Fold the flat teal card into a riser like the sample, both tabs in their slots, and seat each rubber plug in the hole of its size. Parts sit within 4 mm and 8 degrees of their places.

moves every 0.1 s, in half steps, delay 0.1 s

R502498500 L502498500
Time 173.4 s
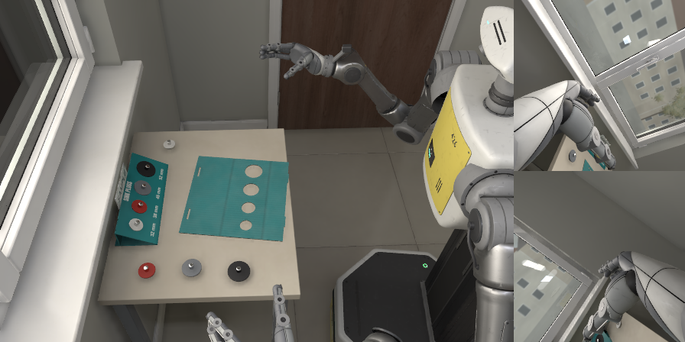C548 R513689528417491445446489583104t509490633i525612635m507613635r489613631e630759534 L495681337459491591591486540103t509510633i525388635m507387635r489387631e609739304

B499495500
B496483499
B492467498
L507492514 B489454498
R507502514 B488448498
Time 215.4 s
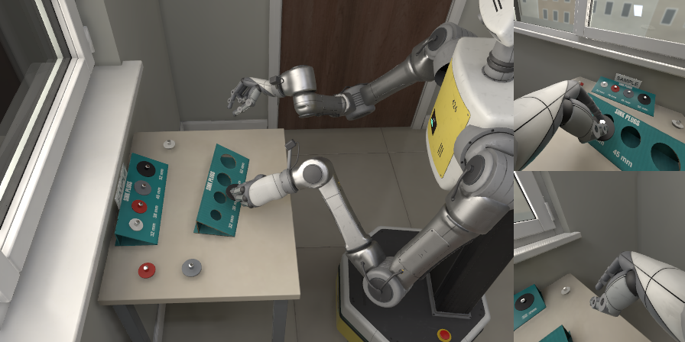C548 R481725519434567466448492585007t516534634i517567635m507547580r489543571e585748552 L486736450444566551574512566000t517462634i517439635m507451568r489454561e583760390

L498484608498524508500t502484495e445472513
L496484604498524508500t502485495e447472515
L495488600500522508500t502485494e443468511
L492500581500518508500t502485494e454472506
L489514551500512504500t502485495e474484503
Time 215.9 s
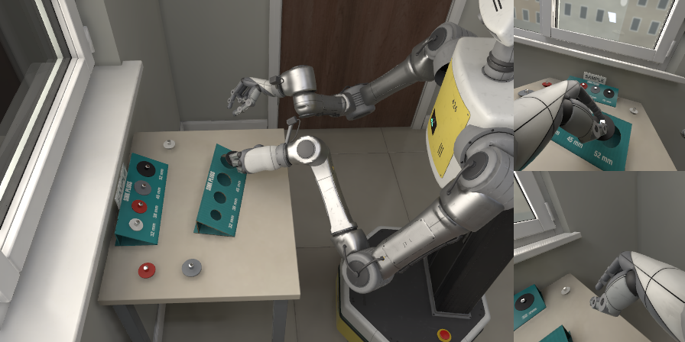C548 R481725519434567466448492585007t516534634i517567635m507547580r489543571e585748552 L485733478450563560584519551000t517461634i518439636m507451568r489454561e570753395

L489520525e492496502
L492518508
L496510500t502487496i501513495r500500499
Lt501492498i500508497
Lt501494499i500506498
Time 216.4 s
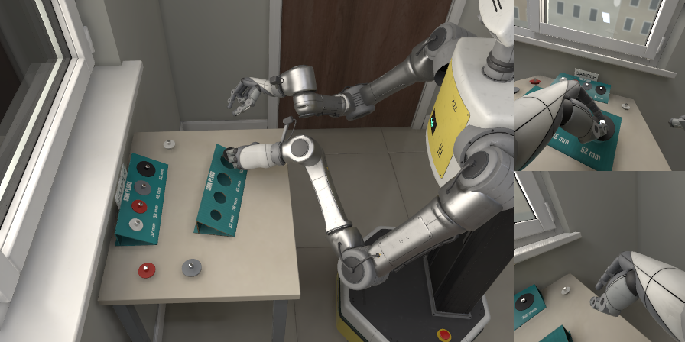C548 R481725519434567466448492585007t516534634i517567635m507547580r489543571e585748552 L482737483452562562586519548001t517462634i518439635m507451568r489454560e567751396

L502498498500500502500t502493498r500500501
Lm500500501
L502500498
hold
L498506498500502500500
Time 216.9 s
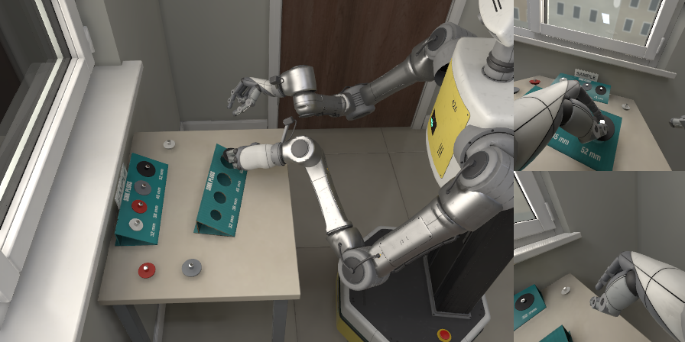C548 R481725519434567466448492585007t516534634i517567635m507547580r489543571e585748553 L482737483451562562586520548001t516462634i517438636m507451568r489454561e567751395

L494514496
L492518496
L494514498
L496506500
L496502500500500504500
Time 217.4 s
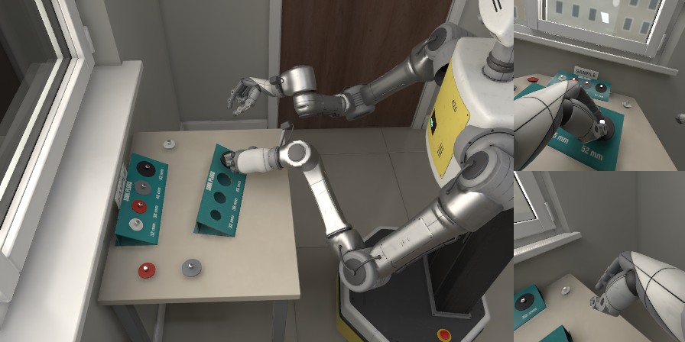C548 R481725519434567466448492585007t516534634i517567635m507547580r489543571e585748553 L480741483452562562586520547001t516462634i517438636m507451569r489454561e568752395

L498502498503500510500
L500504498503500516500
L504506498503500522500
L504508498503500524500e519510489
L506508500503500524500i501508497e519510489
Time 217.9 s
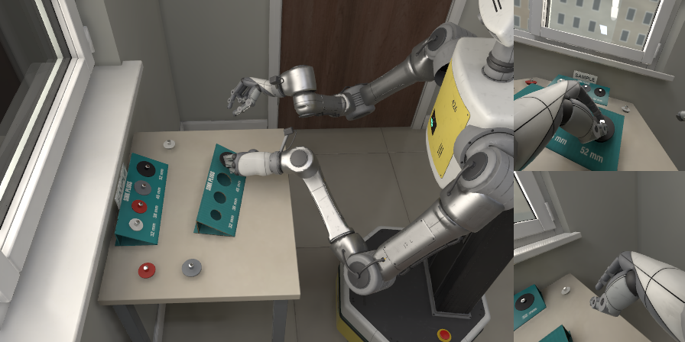C548 R481725519434567466448492585007t516534634i517567635m507547580r489543571e585748553 L480742483445555563583530547001t516462634i517438636m507451569r489454561e571754394

L504510498503500522500t501494498e520510491
L504510500503500518500t502492498i502509497e516510495
L504506500503500512500t502493498i501507498m500500499
L504504500502500506500
L502502498
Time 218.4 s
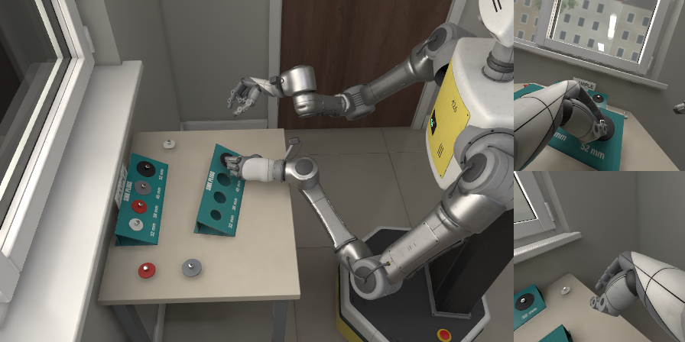C548 R481725519434567466448492585007t516534634i517567635m507547580r489543571e585749553 L480744483437545564578541548001t516462634i517438635m507451568r489454561e575756392

Lm500500501
R502498500 Li501509497
Lt502491498i502510497
Lt502490497i502512496m500500499
Lt502491497i502510496
Lt500497499i500504499m500500499
L502498498t500501500i500499500m500500501
L502498498500500500500
L502496498t500501500i500499500
Lt500501500
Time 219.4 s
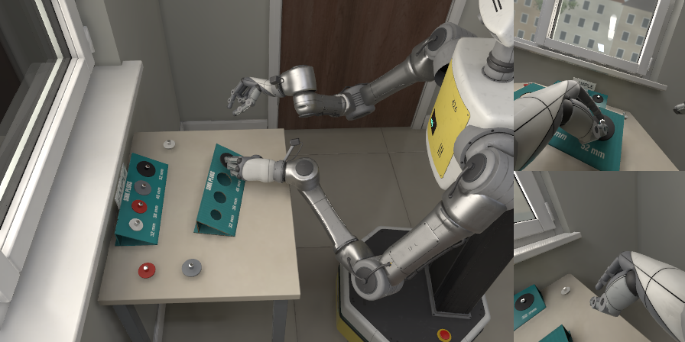C548 R481725519434567466448492585007t516534634i517567635m507547580r489543571e585749553 L480744483437544564578541548003t516463634i517437636m507451569r489454561e576756391

L504496500t499503500i499497500
L506492500
L510486497m500500502r500501502
L516478493i500498500r500501505
L521470487m500502505r500501506
L520470467502496496500m500501504r500501506e505498478
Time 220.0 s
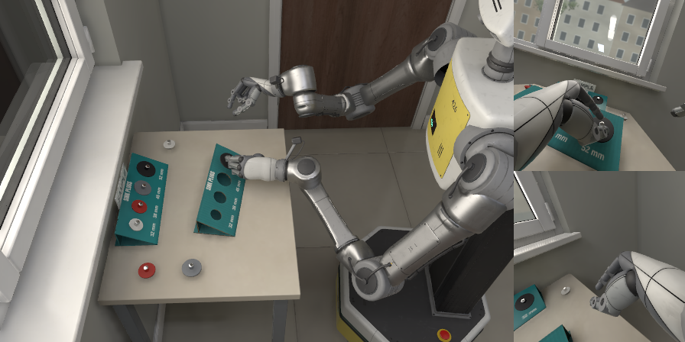C548 R481725519434567466448492585007t516534634i517567635m507547580r489543571e585749553 L482741482437544564578541548008t516466634i517433636m507452571r489455564e577757390

L513476445502492492500m500502505r500501505
L500490420503486488500m500502504r500501504
L489500402503482486500m500501504e514500459
L484504393503480484500e510496453
L482504391503480482500e510494455
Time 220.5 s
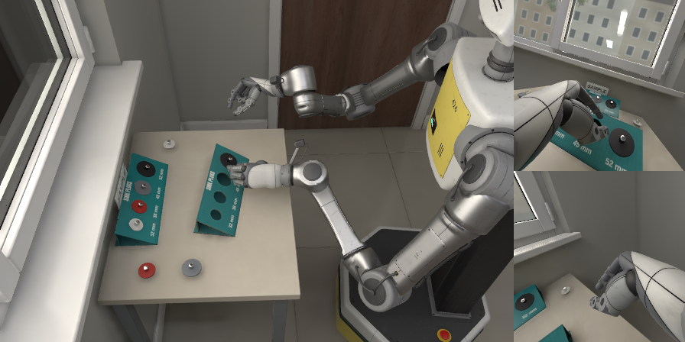C548 R481725519434567466448492585007t516534634i517567635m507547580r489543571e585748553 L483738466436548560576534555006t516466634i517432636m507455577r489456571e579757383

L482504393503480482500m499499501e510494459
L482504393503478482500m499499501e508492462
L482506393503478482500m500499501e504490462
L482506393503478482500m500499501e502488462
L482504393503478482500e502488464
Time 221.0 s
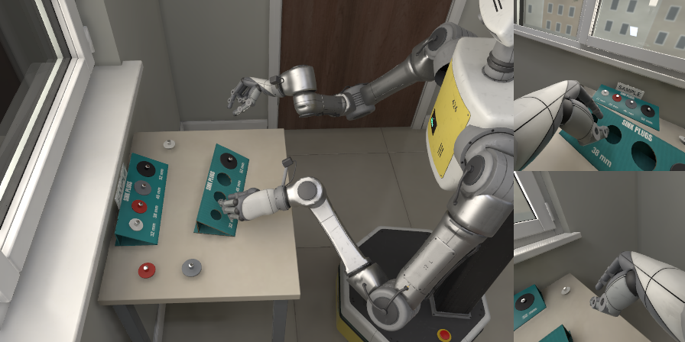C548 R481725519434567466448492585007t516534634i517567635m507547580r489543571e585748553 L478740438434556550570520569007t516466634i517432636m507454579r489456571e582755372

L482504393501478482500e500486464
L482504393501480482500e498484464
L482504393503480482500e496482466
L482504393503478482500e494480466
L484504397501478484500e490480468
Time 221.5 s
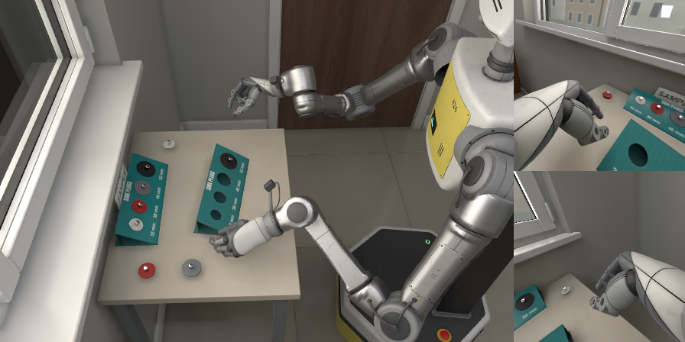C548 R481725518434567466448492585007t516534634i517567635m507547580r489543571e585748553 L474742410436565541559507581007t516466634i517432636m507453580r489456571e583751362

L488502417501484486500e491484476
L491500442501488490500e491488486
L496498470
hold
hold
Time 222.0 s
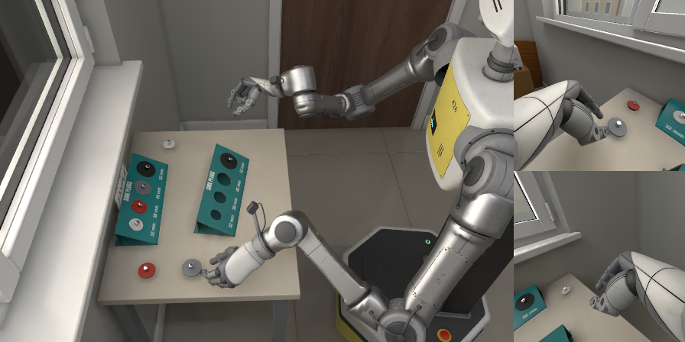C548 R481725518434567466448492585007t516534634i517567635m507547580r489543571e585748553 L470743391439571534548499588007t516466634i517432636m507453580r489456571e582747356

hold
L486504507
L469510514
L451518521498498500500
L445520525
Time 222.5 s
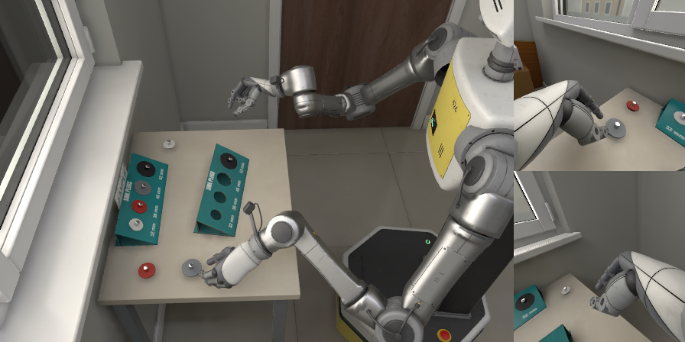C548 R481725518434567466448492585007t516534634i517567635m507547580r489543571e585748553 L467745392439571534548500588007t516466634i517432636m507453580r489456571e580747358

L457520520e467492524
L477516511500500500500
L490510505
L498506502
hold
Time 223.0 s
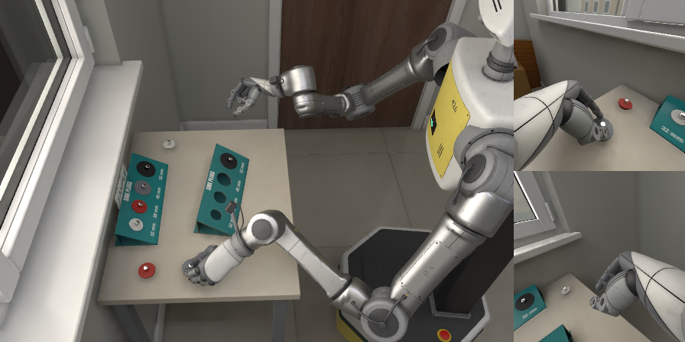C548 R481725518434567466448492585007t516534634i517567635m507547580r489543571e585748553 L458749396439572533548500588007t516466634i517432636m507453580r489456571e573746363

hold
L502500500
hold
R500500500 Lt500499501i500503500
R484506499 Lt500496501i500506500
R464514500498500498500 Lt501496500
R436526499e472486492 Lt500500499i501506500
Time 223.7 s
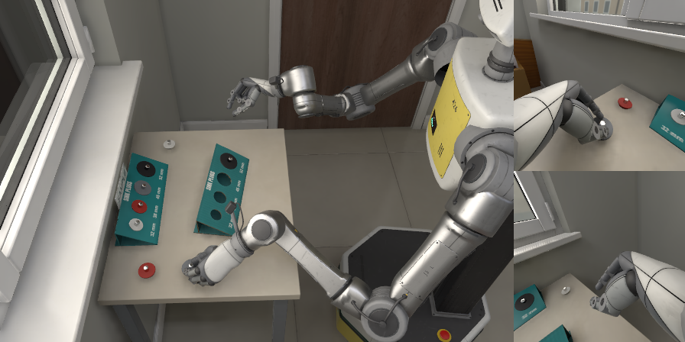C548 R480726518434567466448492585007t516534634i517567635m507547580r489543571e585748552 L458750396439572533548500588005t516465635i517435636m507453580r489456571e574746363

R414538499496498496500e461480488 Lt500500499i501506500
R402544497496498496500e455474482 Lt500497499i500502499
R400544497496498496500e451472477 Lt501489498i501507497m500500499r500500499
R400544499496498498500e449468475 Lt502483495i502513494m500500496r500500497
R404542499496498498500e448466471 L502498500t502481494i503517493
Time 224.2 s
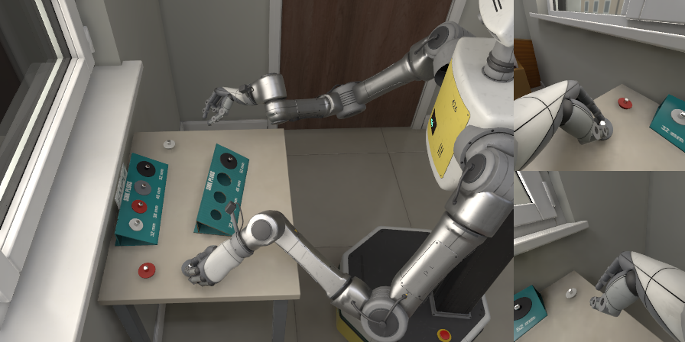C548 R458735518437568463447497585007t516534634i517567635m507547580r489543571e575743548 L458750396439572533548500588002t516464634i517439636m507453580r489456571e574746363

R426532498496500498500e457470474 L500488500t502482494m500500497r500500497
R450520499498500498500 L502476504t501485496i502514495m500500497r500500497
R476508501 L509456518500504502500t501491498i502509497m500500497r500500497
L516444535498508504500t500493498i501508497m500500497r500500497
L523440559498514506500m500500497r500499497e484492507
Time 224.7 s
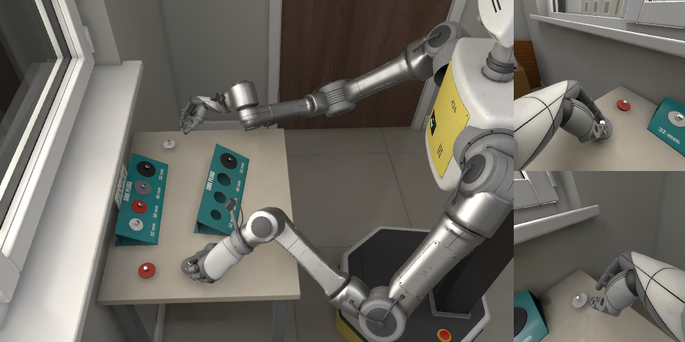C548 R441743517439569461446500584007t516534634i517567635m507547580r489543571e565736543 L458746397439572534548500588000t516463634i517439636m507452574r489456566e572746363

L528444579498520508500t501492497m500500497r500499497e485494511
R502500500 L533450588498522508500t501491498i501507498m500500497e487498517
L535460592499524510500t501491498m500500497r500499498e489502521
L535474596499526510500t501490497i502509497m500499498e495508522
L537488600499526510500t501488497i502512496m500499498r500499499e501512526
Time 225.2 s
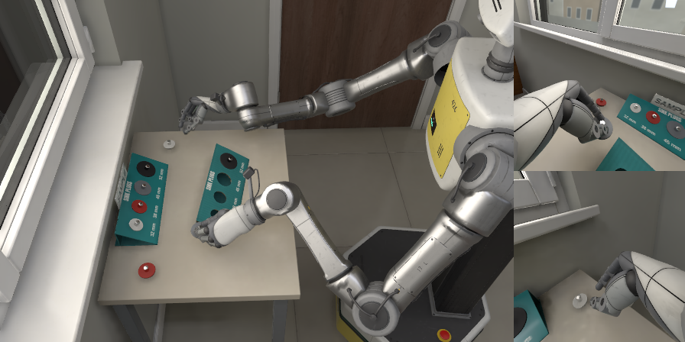C548 R441743517439569461446500584007t516534634i517567635m507547580r489543571e565737543 L466732419440568543563506577001t516463634i517439636m507452569r489455562e569746367

L537494602501526510500t501491497i502510496r500499499e503514528
L537498602501526510500t501489497i502512496e503512526
L537502602499526512500t501487496i502513495e503512526
L537502602499526512500t502485495i502514495e501512528
L537504600499526510500t502483494i502516493e502512530
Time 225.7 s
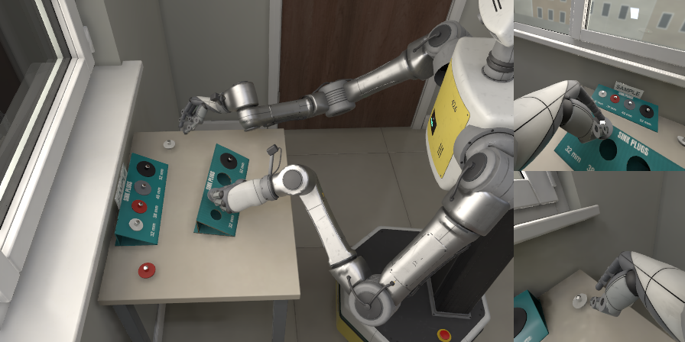C548 R441743517439569461446500584007t516534634i517567635m507547580r489543571e565736543 L474732443445563554576513563001t516463634i518440636m507451568r489453560e570748373

L533506594499526510500t502483494i503517493e499510528
L522516571500520508500t502483494i503517493e503508520
L508526546500512504500t502483494
L499526520502506502500t502483494
L496520506t502486495i502514494
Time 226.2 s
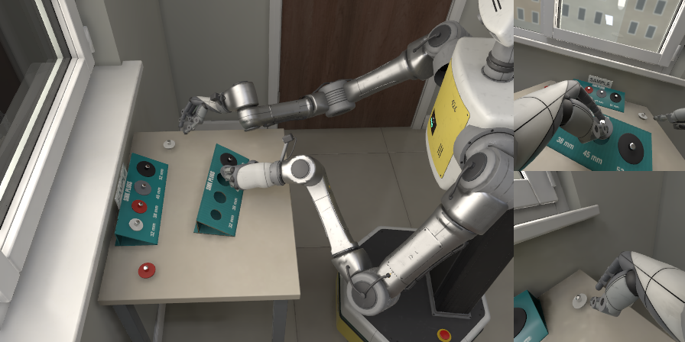C548 R441743517439569461446500584007t516534634i517567635m507547580r489543571e565737543 L480736465451561563585520548001t516462634i518440635m507451568r489453560e571751380

L498510498t501491498i500509497
L500502498t501493498i500507498
hold
Li501508497m500500501
hold
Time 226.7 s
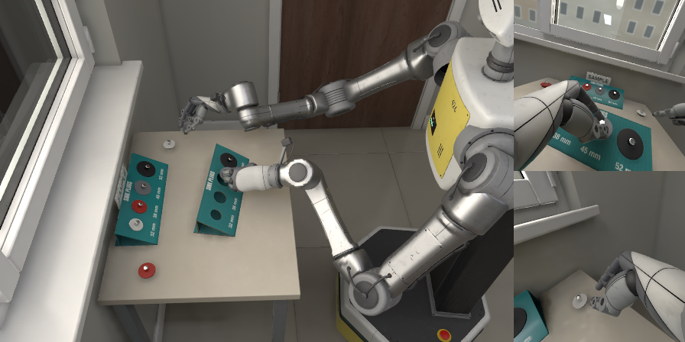C548 R441743517439569461446500584007t516534634i517567635m507547580r489543571e565737543 L480738465451560563586520548001t516463634i517439636m507451568r489453560e572752380

hold
hold
L502498498
hold
hold
hold
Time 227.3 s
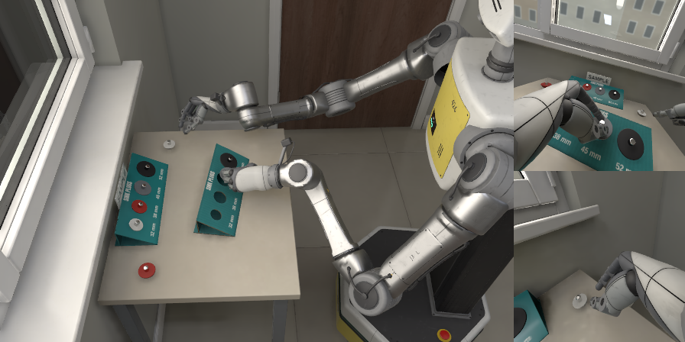C548 R441743517439569461446500584007t516534634i517567635m507547580r489543571e565737543 L480738465451560563586520548001t516463634i517439635m507451569r489453560e572752380

R487504491 L500504500
R473510479 L496510498
R456516466 L492514498
R450520463 L492512498
R460522470498500502500 L496508500500500502500
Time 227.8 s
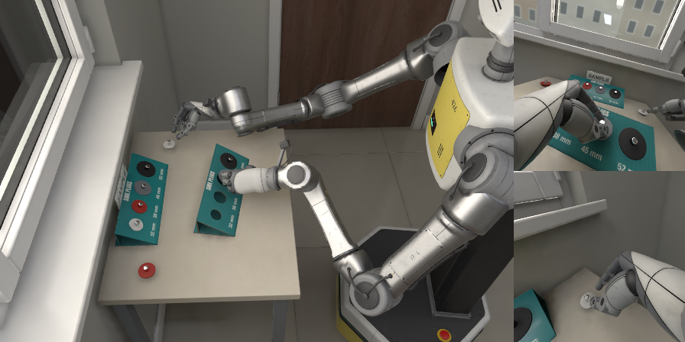C548 R434746513439569461446500584007t516534634i517567635m507547580r489543571e562734539 L478740465451560563586520548001t516463634i517439635m507451569r489453560e572752380

R479518483 L498502500500502504500
R494510494 L500502500501500510500
R500506496500500500500 L500502500503500516500
L504506500503500522500t501491497i501509497e526514499
R502500500 L504506500503500526500t501492498i501508498
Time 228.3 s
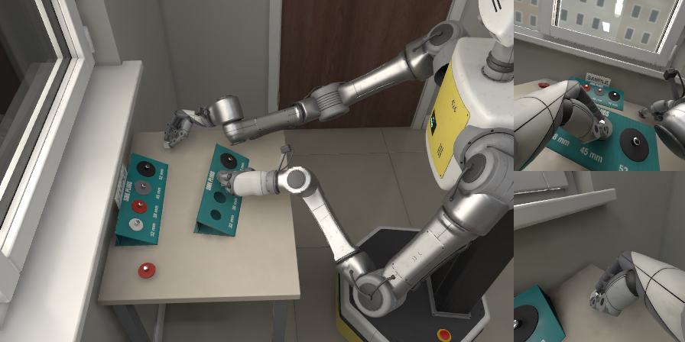C548 R430750509439568460446500584007t516534634i517567635m507547580r489543571e558732533 L477741465447555564584526547001t516463634i517439635m507451569r489453560e575754380

L506510500503500526500t501490497i501510497
L506510500503500522500t501489497i502512496m500500499
L504510500503500516500t502487496i503513495
L504508500503500512500t502488497i502511496
L502504500t502487496i502513495
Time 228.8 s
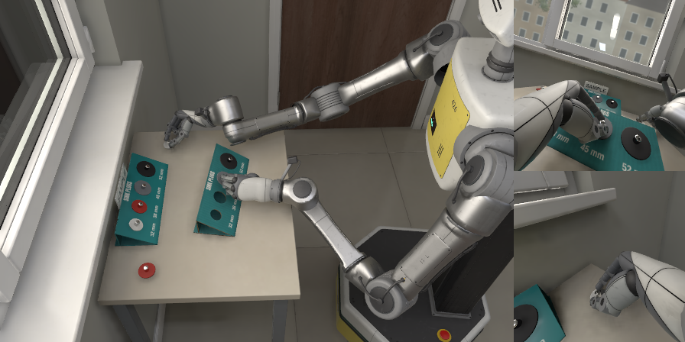C548 R430750509439568460446500584007t516534634i517567635m507547580r489543571e558732533 L478744464438544565578540548001t516463634i518440636m507451568r489453560e583758381

L502504500t502486495i502515494
L502502500t502485495i502517493
Lt502484495i502518493
Lt502484495
Lt502484495
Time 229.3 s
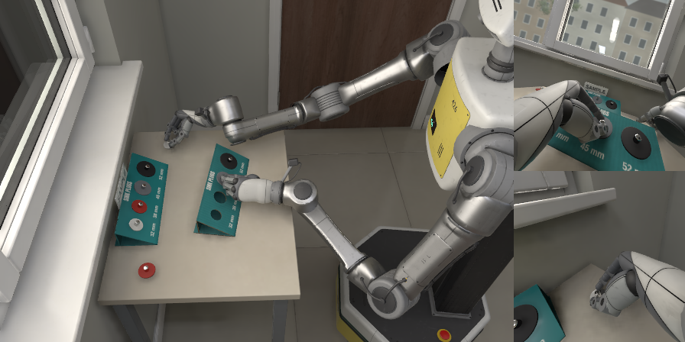C548 R430750509439568460446500584007t516534634i517567635m507547580r489543571e558732533 L478744465437542565577541548000t517462634i517439636m507451568r489453560e584759382

Rt500501500i500499500 Lt501488496i502514495
Rt501504500i501496500 L502500500t501496499i501505499
L502496500t500501500i500500499
Rt500504500i500495500 Li500500499
Rt500504500i500495500 L504496500t500501500i500499500
Rt500503499i500497499 L504496500i500499500
Rt501509497i502491496m500500497r500500497 L504496500t500503500i500498500
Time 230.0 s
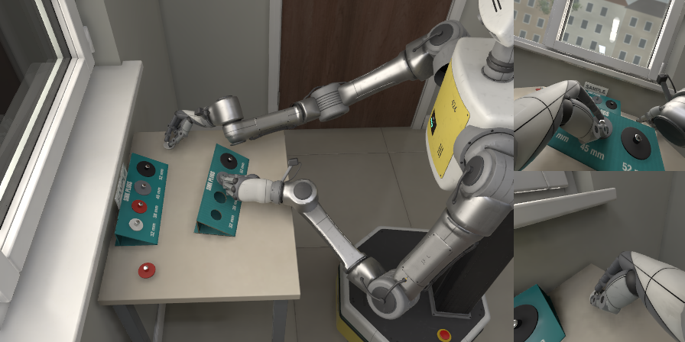C548 R429750509439568460446500584001t516537634i517563636m507547580r489543571e558732533 L478744465437542565577541548003t516464634i517437636m507451568r489453560e584759382

Rt501515494i503485493 L504492500i499497500
R502496500t501516494m500500496r500500497 L508488498e492494492
R502486500t501516495i502485495m500500497r500500497 L516478495i499497500m500500502r500501503
R504474498t501515495m500500497r500500497 L519470489m500502507r500503507
R511458487500498502500t501515495m500500497r500500497 L515466473500498498500i500499500m500501505r500503507
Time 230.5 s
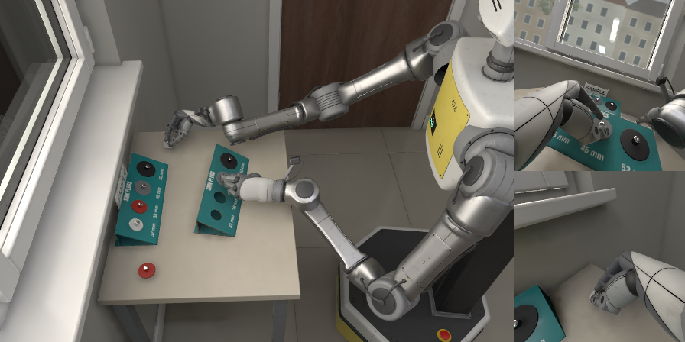C548 R429749509439568460446500584000t517539634i518562635m507547576r489543567e558731533 L479741464437542565577541548008t516466634i517433636m507451568r489454561e584758380

R521446473t501515495i503485494m500500497r500501497 L502464456500492494500m500501507r500501506
R533440450502494504500t501515495m500500497r500501497e502502500 L481468435501486488500m500500506r500500504e479482473
R545440434502492506500t501515495m500500497r500501497e506508496 L462472420503482484500m500500506r500500503e468476472
R550440427502492508500t501515495m500500497e504504502 L451476412505480482500m500500502e467474474
R552442423502492508500t501515495m500500497r500501498e498496504 L449478411503478482500m500500501e467474478
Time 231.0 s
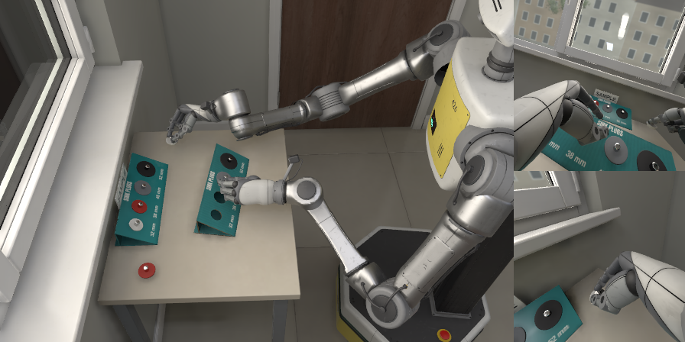C548 R436737500438567459443498582000t517539634i518561635m507548571r489545562e559732533 L477734451435546561576535555007t516466634i517432636m507453579r489457571e581755373

R552450421502492508500t501515494m500501498e498500498 L449484409503478482500e467474478
R554464419500492506500t501515494r499502499e503508486 L449490409503478482500e467474480
R558480415500490506500t501515495m500501499e502504494 L449494409503478482500e467474482
R559492411502490508500t501515495e506506492 L449494409503476482500e467472486
R561498411502490508500t501515495e502504494 L449498409503476482500e467472488
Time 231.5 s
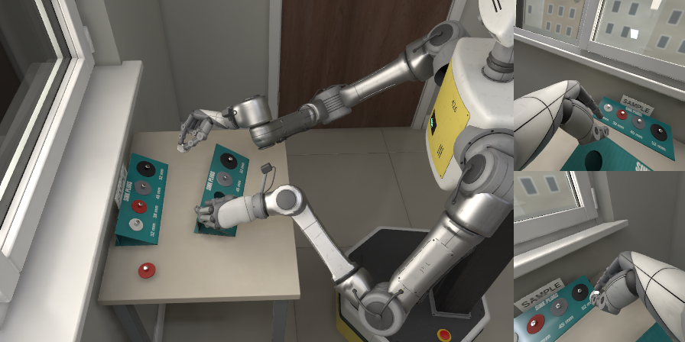C548 R449726480437564456438493578000t517539633i518561635m507549568r489547560e560734532 L463731427433554551569520569007t516466634i517432636m507453580r489457571e574749367

R561500411502490508500t501516495e499500490 L449504411503478480500e467472490
R561502411502490508500t501516495e494494494 L451518414503480482500e472474492
R559506411500490508500t501515495e493494488 L453528416503480482500e476478493
R559514413500490508500t501515494e499504478 L454538418503478484500e476480497
R560518415502488508500t502515494e508514466 L456538422501480484500
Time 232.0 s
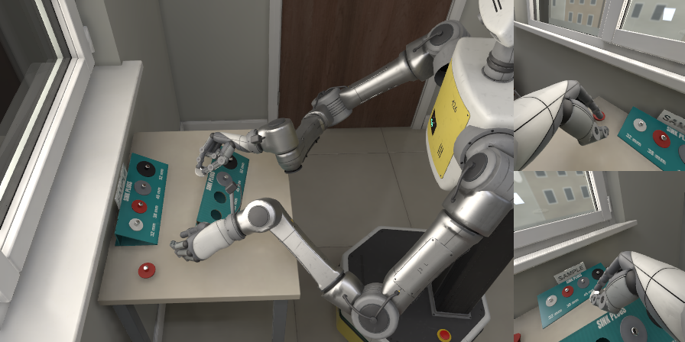C548 R464727457435560452433486573000t517539634i518561635m507549568r488547560e560734530 L450735404435564541557507582007t516466634i517432636m507453580r489457571e567742363

R558522415502490506500t502515495e514520459 L465530438501484488500
R554524421502490506500t502515495e514518459 L478520457500488492500
R537528442500492506500t502515495e512514469 L491508480500494496500
R518532465t502515495e511510483 L498500494
R503528488t502515495
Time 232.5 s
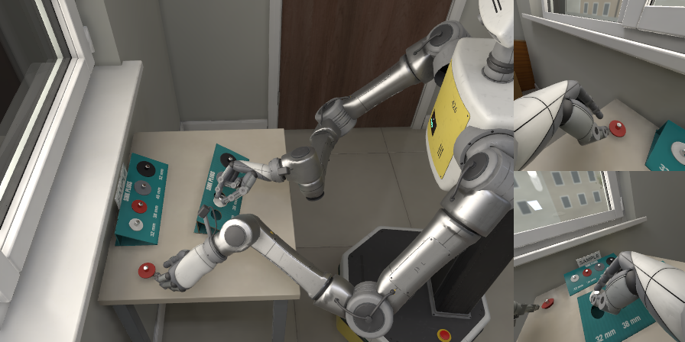C548 R477733436436557448429480567000t517539633i518561635m507549568r488547560e563738520 L442743389437569534548500588007t516466634i517432636m507453580r489457571e563739363

R498520498t502515495
R496510502t502515495
Rt502515495
R502498502t502515495
Rt502515495
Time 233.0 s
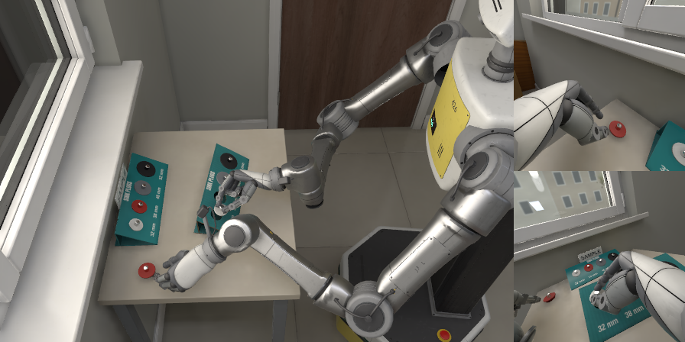C548 R477738434436556448428480567000t517539634i518561635m507549568r488547560e564739519 L442743389437569534547500588007t516466634i517432636m507453580r489457571e563738363

hold
hold
L502498504
hold
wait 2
R496506502 L488502509
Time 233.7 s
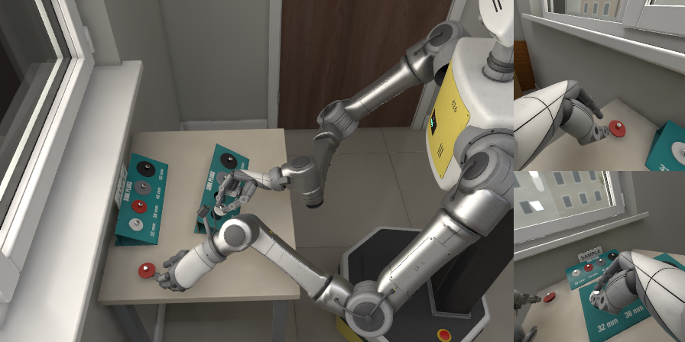C548 R477738435436556448428480567000t517539634i518561635m507549568r488547560e564739519 L442743389437569534547500588007t516466634i517432636m507453580r489457571e563739363

R492514502502498500500 L473510517
R490518503 L455518526
R492512502 L450522531500498500500
R496506502500500502500 L461520524
R498502502500500506500 L479516515
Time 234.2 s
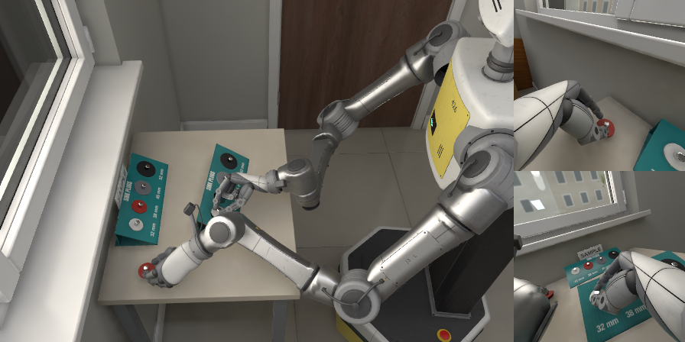C548 R474741435437557448428480566000t517539634i518561635m507549568r488547560e564739520 L432747395437570534547500588007t516466634i517432636m507453580r489457571e558737370

R500502502501500512500 L492510506
R502502502501500516500 L498508504
R504504502501500520500
R504506502501500524500e502502508
R506510502503500524500
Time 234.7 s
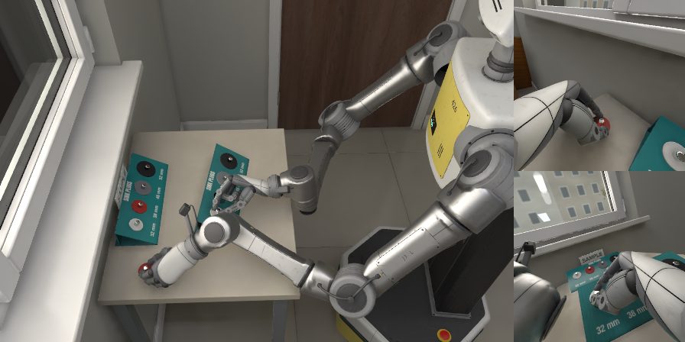C548 R474742435429547448432469566000t517539634i518561635m507549568r488547560e565740521 L430750396437570534547500588007t516466634i517432636m507453580r489457571e556737373

R504510502503498522500
R504508502501498518500
R502506502501500512500
R502504500
R498506502
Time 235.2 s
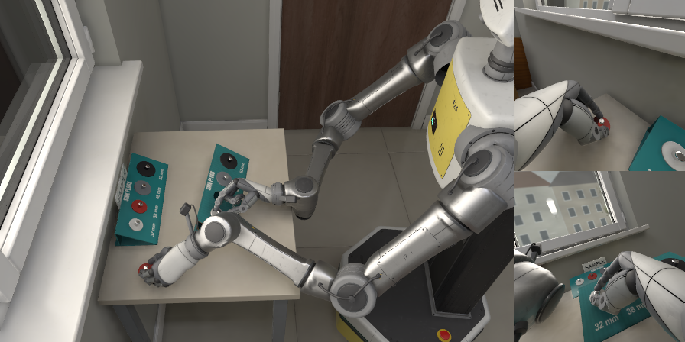C548 R475743435423539449436459565000t517539633i518561635m507549568r488547560e566741522 L430750396436569534547500588007t516466634i517432636m507453580r489457571e556737373

hold
hold
hold
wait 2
L498500500
L496502500
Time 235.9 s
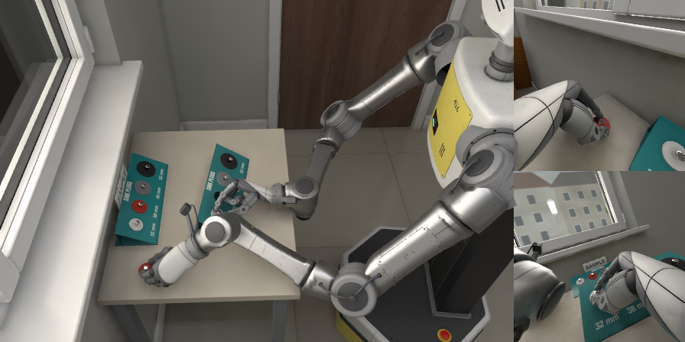C548 R475744434423538449436459565000t517539633i518562635m507549568r488547560e566741521 L430750396436569534547500588007t516466634i517432636m507453580r489457571e555736373

R496504506
hold
hold
hold
R504502504496510500500
R512500501490516501500
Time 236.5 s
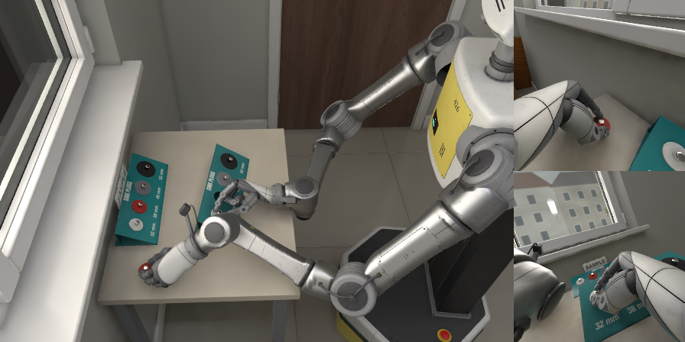C548 R475744434423538449436459565000t517539633i518562635m507549568r488547560e566741521 L430750396436569534547500588007t516466634i517432636m507453580r489457571e555736374

R514498495490516501500
R510498497494512502500
R506500502496508502500 Lt500498500
R504502502496506500500
hold
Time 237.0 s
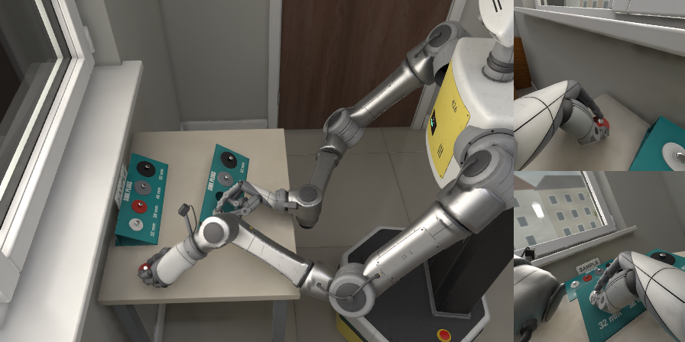C548 R476744434417535456445463575000t517539633i518562635m507549568r488547560e569744515 L430750396436570534547500588008t516467635i517433636m507453580r489457571e555736373

R502500502 Lt500498500
Li499500499
Lt500498499
Rt502511497i501488496 Lt501497499i500502500
R502498502t501504499i500496499 Lt500498499i500503500
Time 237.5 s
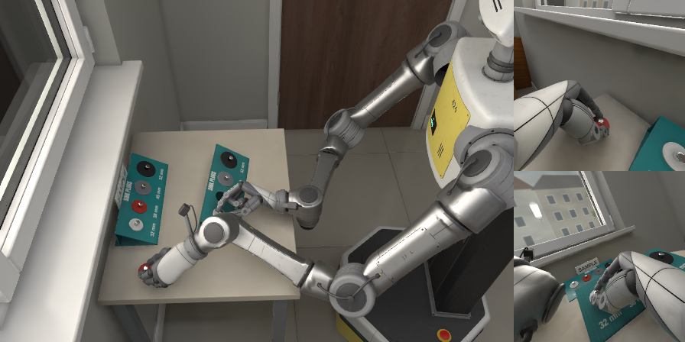C548 R476744434417535456445463575000t517539633i518562635m507549568r488547560e569744514 L430750396436570534547500588007t516467635i517433635m507453580r489457571e555736373

R502496502t500499500i500501500 Lt500499500
Li500505500
R502496502t500499500
Ri500501500 Li500505500
R504494502t500497500i500503500 L502498502t501493498i501505498
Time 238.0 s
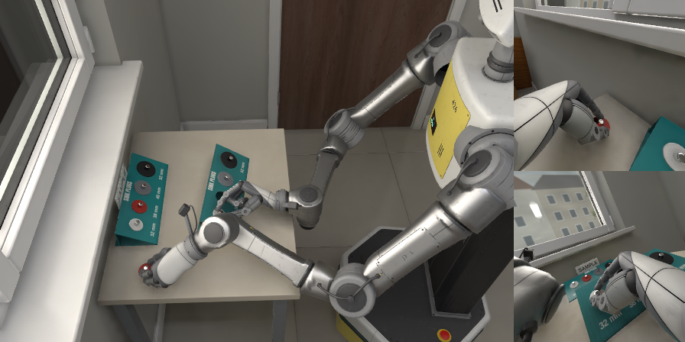C548 R476744434417535456445463575003t516537634i518564635m507549568r488547560e569744514 L430750395436570533547500588007t515468635i517436636m507453580r489457571e555736373

R506490502t499493500i499508500m500499503r500499503 Lt501487497i502511496m500500497r500500498
R512484501t499493500m500499505r501497507 L502496502t502480494i503516493r500500497
R520476505m500499508r501497507e497500512 L502486502t502485496i502511496m500500496r500500497
R527468515i499501500m500500505r500498506e499502520 L504472504t501490497i501506498m500500497r500500497
R524466541500502496500i499500500m500501504r500500504e504504538 L515452515500502502500t501489497m500500497r500500497
